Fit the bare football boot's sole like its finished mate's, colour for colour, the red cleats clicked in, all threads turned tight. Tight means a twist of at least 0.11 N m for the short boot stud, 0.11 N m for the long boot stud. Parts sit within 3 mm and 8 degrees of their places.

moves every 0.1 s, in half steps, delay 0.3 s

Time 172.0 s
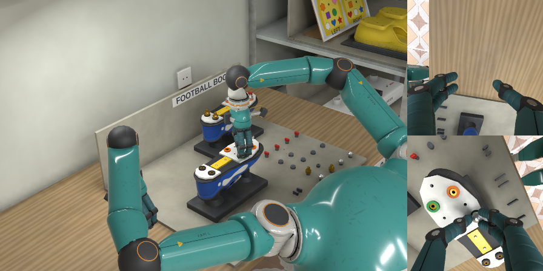C530 R518727614502600496532496405010t500486645i512514647m488513647e591674629 L448726534500600500418500558062t500540645i512461646m488461647e461698468

Ri500506499m500507500
R500500500500498500500
Ri500501500
hold
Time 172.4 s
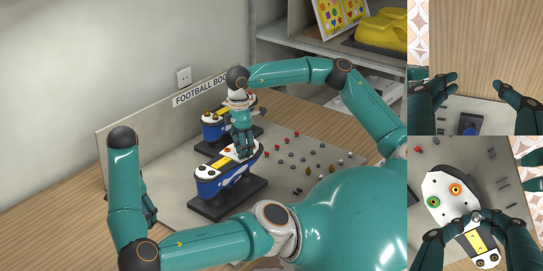C530 R518727614502600496541496409022t500480645i512520647m488519647e591675630 L448726534500600500418500558062t500540645i512461646m488461647e461698468

R500498500
R500490500
R502480501500498500500
R509472502500490500500
R519470505499476502500
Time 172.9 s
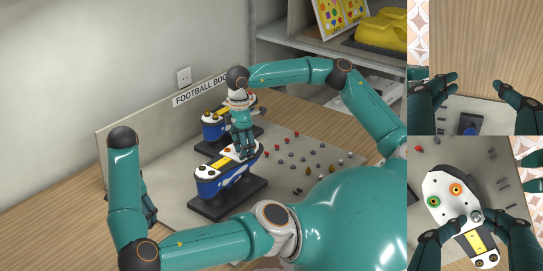C530 R518727614502600496541496409028t500477645i512523647m488522647e591675630 L448726534500600500418500558062t500540645i512461646m488461647e461698468

R538478509499452502500
R555492514499428502500
R565504517499412504500
R572514517499406504500
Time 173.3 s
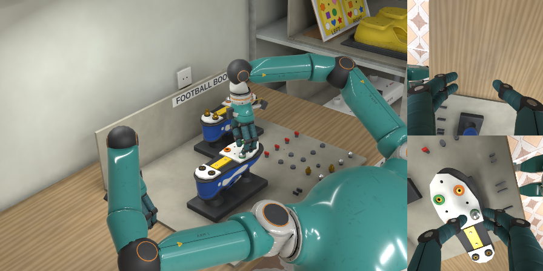C530 R521721614502600496553496415028t500477645i512523647m488522647e595673631 L448726534500600500418500558062t500540645i512461646m488461647e461698468

R575522517499404502500e568524537
R575526517500402500500
R572528517500402503500
R569532518499402502500
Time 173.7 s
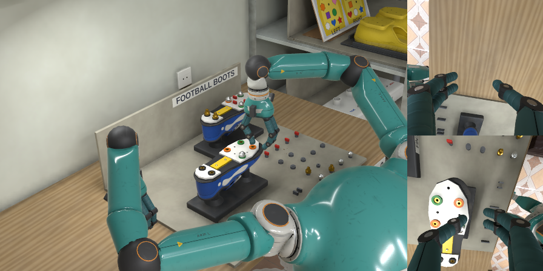C530 R536723618501600497594498466028t500477645i512523647m488522647e609678639 L448726534501600500418500558062t500540645i512461646m488461647e461698468

R569534518500402500500
R568538517500402500500e568534517
R569540515499402502500e570532511
R566540515499404502500e570536508
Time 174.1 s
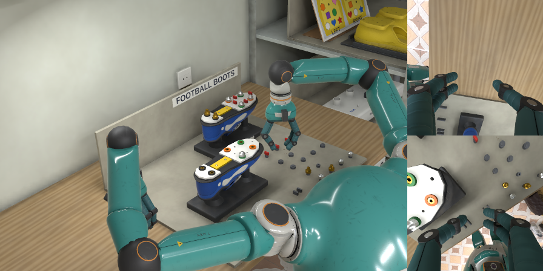C530 R550728621501600498596500529028t500477645i512523647m488522647e620684644 L448726534501600500418500558062t500540645i512461646m488461647e461698468

R563544516500404500500e569536505
R560546513500402500500e566532500
R556546512500402500500
R550546510500402500500
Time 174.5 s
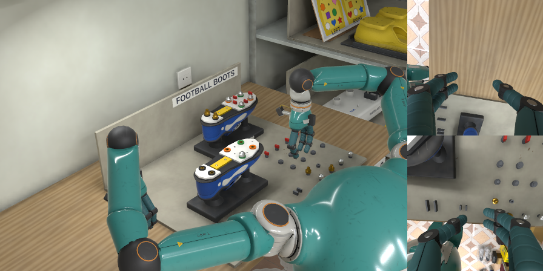C530 R567738625500600498544501590028t500477645i512523647m488522647e639694647 L448726534501600500418500558062t500540645i512461646m488461647e461698468

R538544509500402500500
R528540506500404500500
R519536505501420498500e525516497
R512530504501438498500e517510498
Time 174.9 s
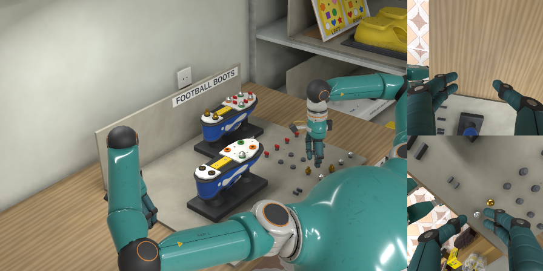C530 R578748628500600499472501596028t500477645i512523647m488522647e651701646 L448726534500600500418500558062t500540645i512461646m488461647e461698468

R506520502500464500500e510504497
R502514501500486500500e503504500
R500508500500496500500
hold
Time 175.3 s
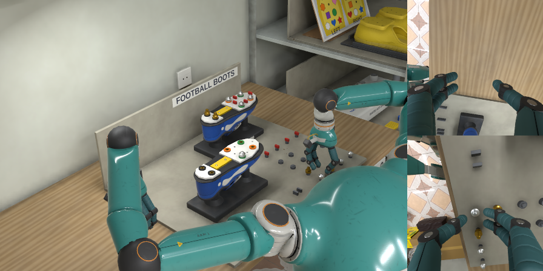C530 R582755629500600500427500568028t500477645i512523647m488522647e655703646 L448726534500600500418500558062t500540645i512461646m488461647e461698468

hold
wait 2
R501512498
R501522496
R501522496
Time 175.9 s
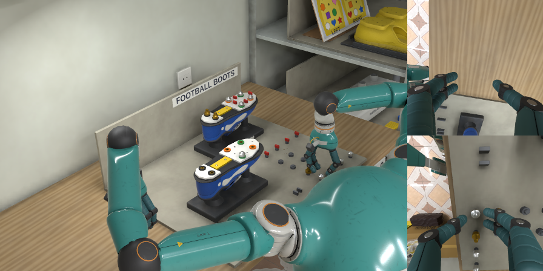C530 R582757629500600500424500565028t500477645i512523647m488522647e655704646 L448726534500600500418500558062t500540645i512461646m488461647e461698468

R501514498
R500508500
hold
hold
